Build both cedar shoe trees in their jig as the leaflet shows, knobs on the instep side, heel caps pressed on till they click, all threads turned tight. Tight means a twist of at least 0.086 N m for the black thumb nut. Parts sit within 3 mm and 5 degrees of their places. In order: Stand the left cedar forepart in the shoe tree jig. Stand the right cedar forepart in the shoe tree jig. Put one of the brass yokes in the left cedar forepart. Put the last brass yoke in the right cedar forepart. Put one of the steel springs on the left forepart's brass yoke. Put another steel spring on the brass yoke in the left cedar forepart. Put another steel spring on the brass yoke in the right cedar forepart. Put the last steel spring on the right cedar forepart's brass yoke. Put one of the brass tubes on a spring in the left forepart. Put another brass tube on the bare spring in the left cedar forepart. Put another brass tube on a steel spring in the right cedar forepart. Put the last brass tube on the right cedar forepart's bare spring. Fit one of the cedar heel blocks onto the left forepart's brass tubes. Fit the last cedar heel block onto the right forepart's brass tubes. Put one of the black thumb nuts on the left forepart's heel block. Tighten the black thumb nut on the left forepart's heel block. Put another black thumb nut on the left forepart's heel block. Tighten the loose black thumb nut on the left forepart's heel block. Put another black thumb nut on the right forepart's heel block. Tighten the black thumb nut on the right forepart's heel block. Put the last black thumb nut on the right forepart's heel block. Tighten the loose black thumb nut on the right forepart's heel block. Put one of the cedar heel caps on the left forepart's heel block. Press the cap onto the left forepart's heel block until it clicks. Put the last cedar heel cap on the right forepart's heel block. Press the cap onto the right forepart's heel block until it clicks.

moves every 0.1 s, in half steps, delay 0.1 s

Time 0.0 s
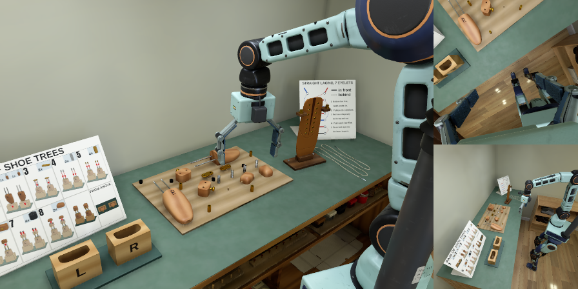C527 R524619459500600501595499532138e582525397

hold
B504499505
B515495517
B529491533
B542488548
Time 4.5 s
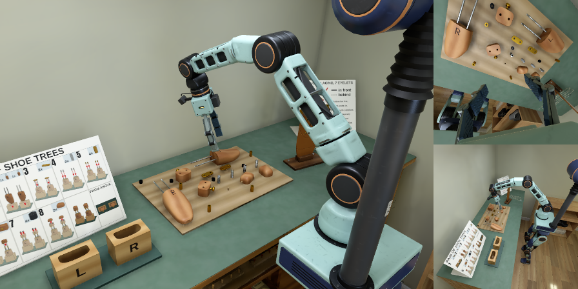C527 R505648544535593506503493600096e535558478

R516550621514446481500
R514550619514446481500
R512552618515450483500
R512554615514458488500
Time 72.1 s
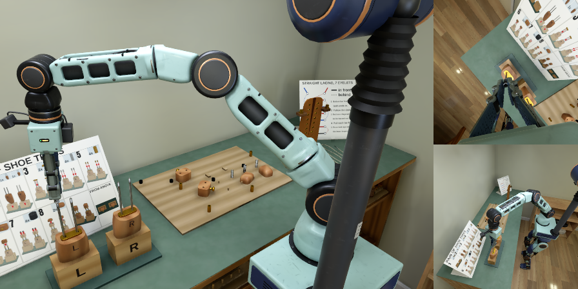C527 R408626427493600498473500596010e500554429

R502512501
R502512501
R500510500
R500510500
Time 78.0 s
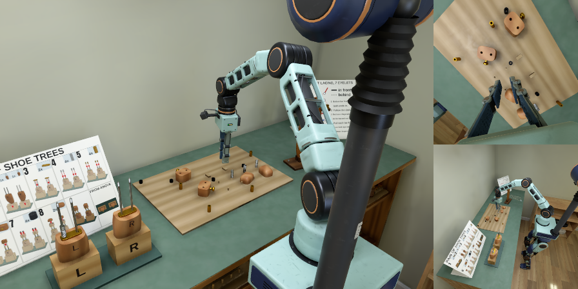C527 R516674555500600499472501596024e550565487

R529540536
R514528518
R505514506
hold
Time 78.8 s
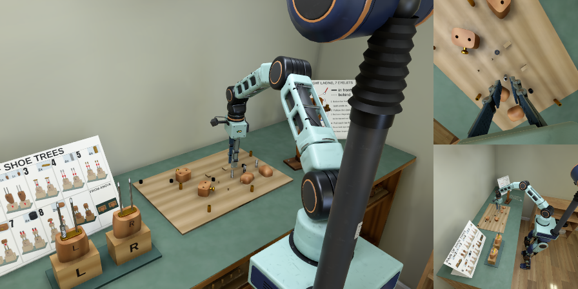C527 R521682562500600500472500596024e551571490

hold
R498500499
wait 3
R500508500
R500520500
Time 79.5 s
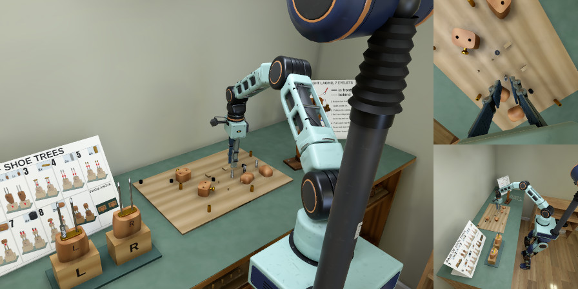C527 R521682562500600500472500596024e551571490

R502536501
R502546501
R501538498
R500526500
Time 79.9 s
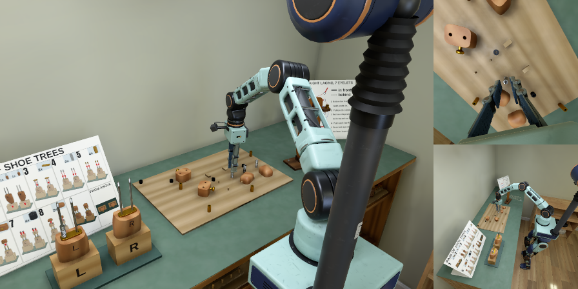C527 R521690562500600499472501596024e551575493

R500512500
hold
hold
hold
R500500500500500500475
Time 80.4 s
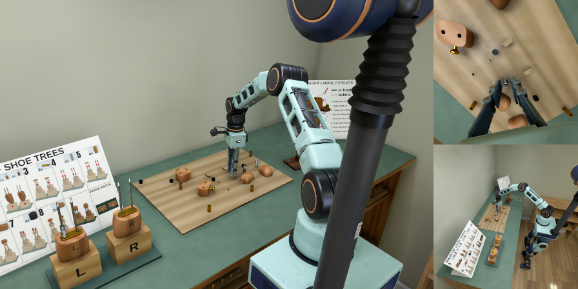C527 R521692562500600500472500596024e551576493

hold
hold
hold
hold
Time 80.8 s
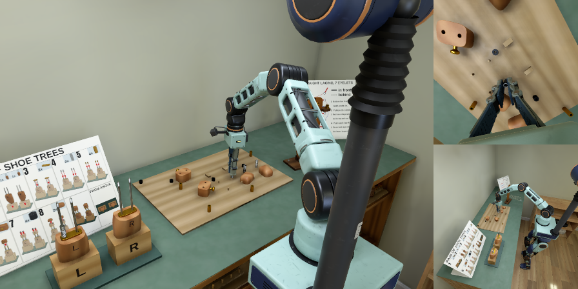C527 R521692562500600500472500596011e551576493

hold
hold
hold
R500488500
R500472500
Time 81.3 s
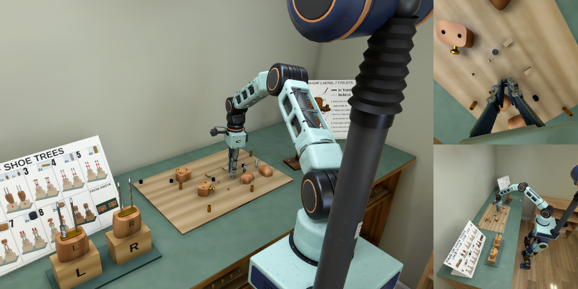C527 R521692562500600500472500596010e551576493

R495450494
R486434482
R466424458
R447426434
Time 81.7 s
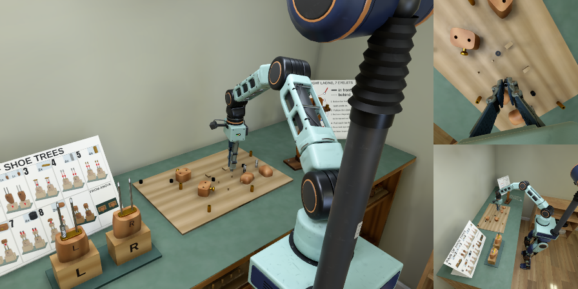C527 R519680559500600500472500596010e550566487

R433432419
R429440414
R428444413
R426442411
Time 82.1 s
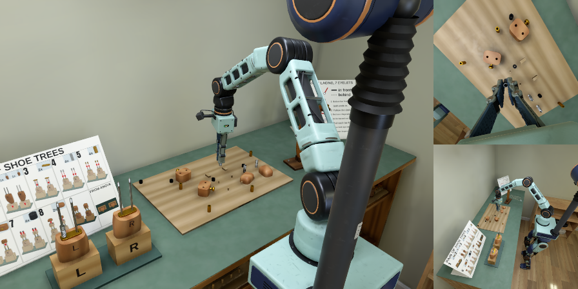C527 R505666542500600501472499596010e545551474

R426444411
R426446411
R426446411
R426446411
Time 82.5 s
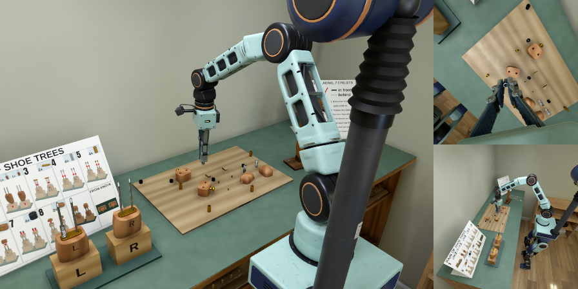C527 R488653522500600501473499596010e540542462

R426450411
R426450411
R426452411
R424452410
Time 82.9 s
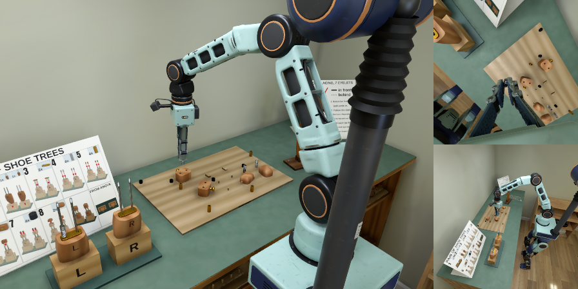C527 R472642502500600500473500596010e536538452

R423452409
R424456407
R422458406
R422460406
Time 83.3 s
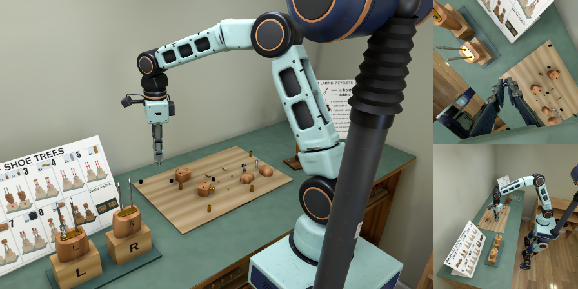C527 R455632482500600500473500596010e530537444

R421462408
R423466409498500499500
R421470405
R419472404
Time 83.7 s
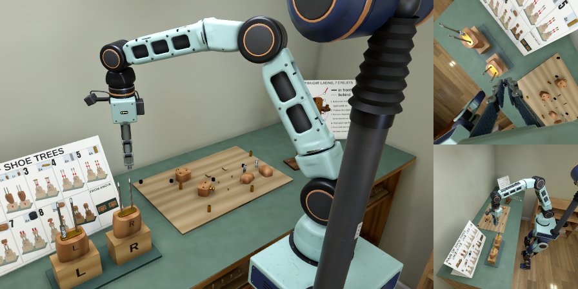C527 R438623462500600500473500596010e520541439

R421476405
R424480407
R433488419
R444494434
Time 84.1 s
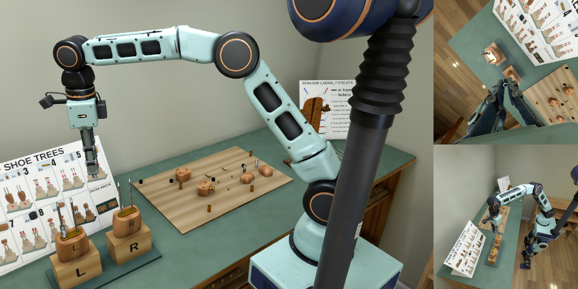C527 R423619443501600500473500596010e510546435

R462498457
R478498476
R490498490
R496500495
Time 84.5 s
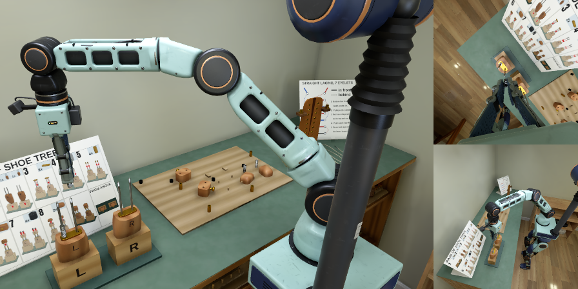C527 R413618432500600500473500596010e501553430

hold
R500500500
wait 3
R500502500
R500508500500500503500
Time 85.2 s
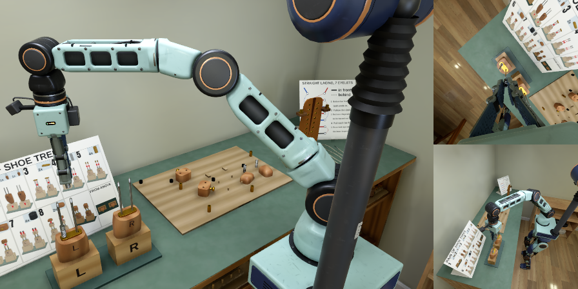C527 R413618432500600500473500596010e501553430

R503512500499500504500
R503510500
R502510501498500503500
R500510500499500504500
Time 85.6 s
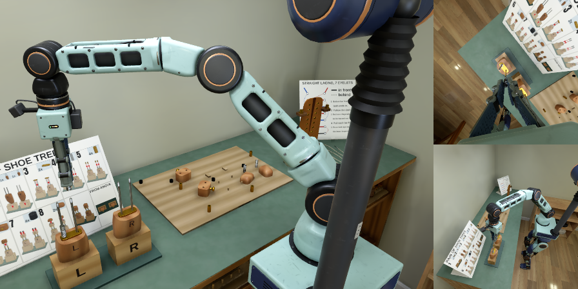C527 R413620432498600500473500596010e503551430

R502510501499500504500
R503510500
R500512500498500503500
R500512500499500504500
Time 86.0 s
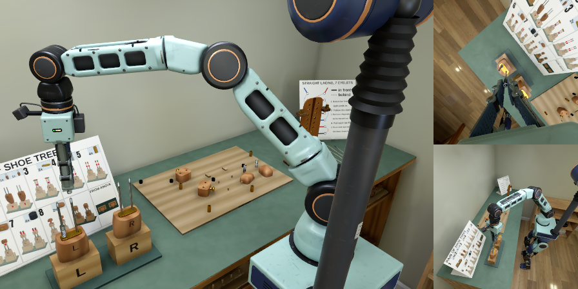C527 R414622432495600499473500596010e505550431

R502510501
R500510500
R500512500
R500512500
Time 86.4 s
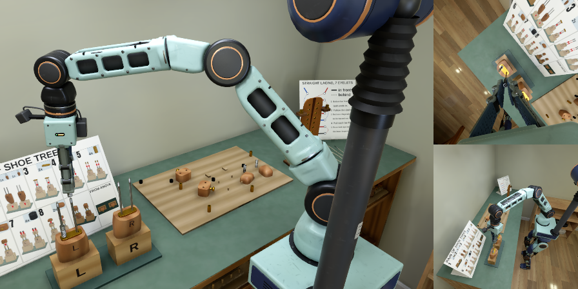C527 R414625432493600498473500596010e506549431

R502510501
R502510501
R502510501
R500512500
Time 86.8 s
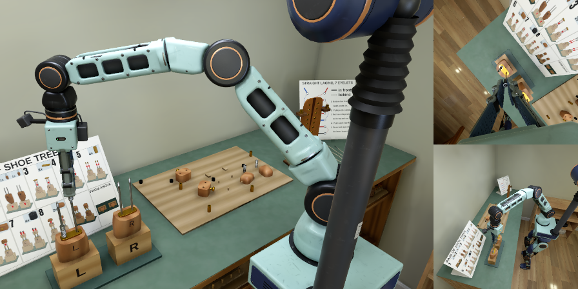C527 R414627432493600498473500596010e506549432

R500512500
R500512500
R500508500
hold
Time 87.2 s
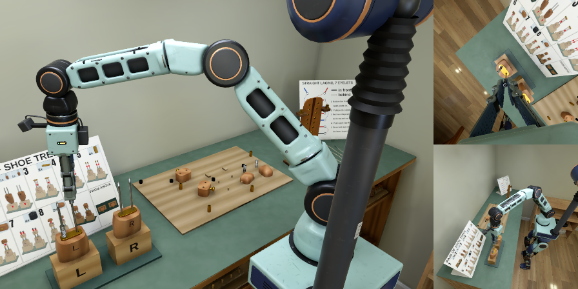C527 R414630432493600498473500596010e506549432

hold
hold
R496508499502500494500
R494518498504500488500
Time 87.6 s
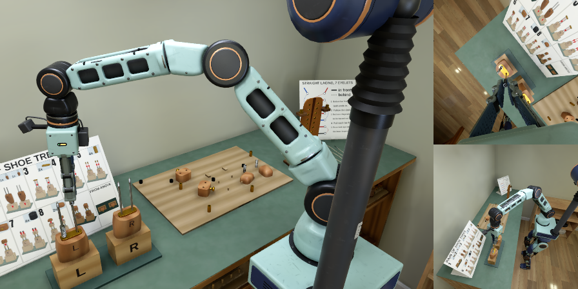C527 R414630432495600499473500596010e504550432

R494536498503500490500
R498548499
R502554501
R502558501
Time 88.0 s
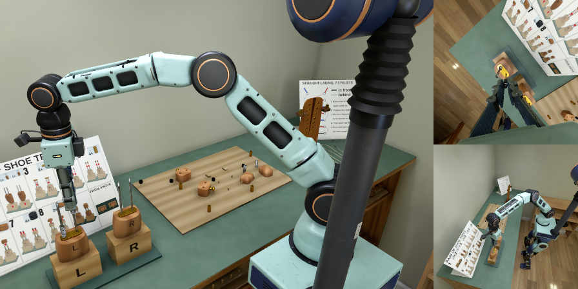C527 R413639432500600500473500596010e500554431

R500556500
R499550502
R500536500
R500524500500500500511
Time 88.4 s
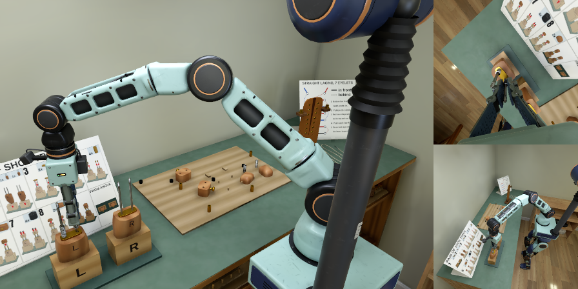C527 R413651432500600500473500596010e498557432

R500510500
hold
hold
R500500500
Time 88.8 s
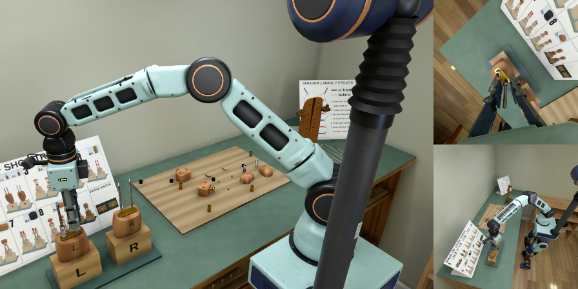C527 R413652432500600500473500596021e498558433

hold
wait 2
R500488500
R500472500
R500446500
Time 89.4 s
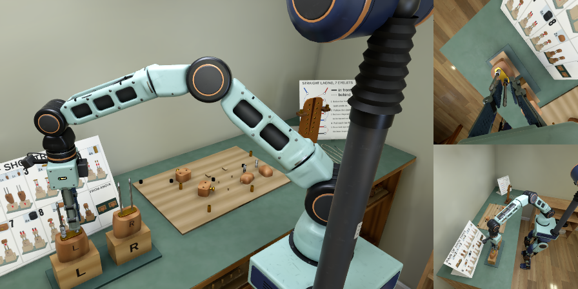C527 R413650432500600500473500596021e498557432

R500424500
R500406500
R502400501500500500503
R514414515
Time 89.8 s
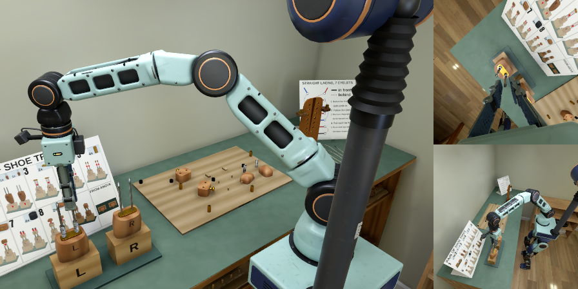C527 R413630432499600500473500596021e502553431

R528436533501498498500
R551464559500496497500
R568484579498494499500
R579498592500492500500
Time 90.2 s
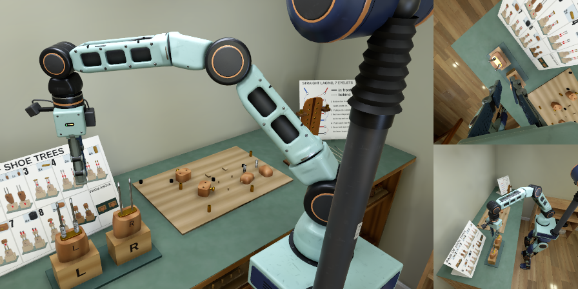C527 R423621444500600500470500595024e511545435

R584506596500490500500
R584514596500488500500e564470534
R583518597501484498500
R584522596501482498500
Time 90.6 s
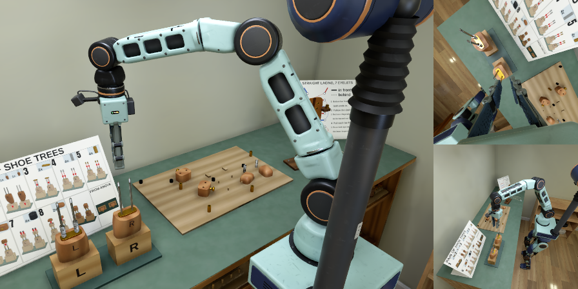C527 R439623463499600500463500593024e523539440

R582526594501482498500
R582530594501482498500
R581532593500482500500
R579534592500482500500
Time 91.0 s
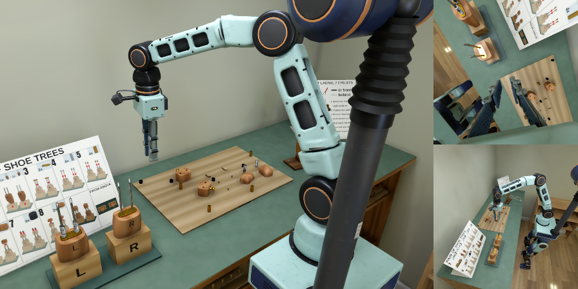C527 R460630486499600500448500586024e535536447

R579536592501482498500
R577540591501480498500
R577542591500480500500
R579544592502482501500
